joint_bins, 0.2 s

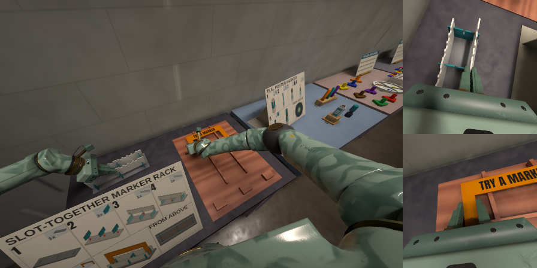R joints 69 18 -112 67 18 -42 -71, 618 -100 21, 75 17 -65, 22 -98 0, 28. L joints 71 55 -96 77 -74 52 -85, 513 284 83, 17 -55 -82, -96 -30 0, 3. Torso joints 396. Base. Camera 124 -21 629, 66 -18 -72, -26 -97 0

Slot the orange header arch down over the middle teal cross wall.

128 128 128 128 128 128 128 45 126 127 129 125 129 127 126 0 128 128 128 128
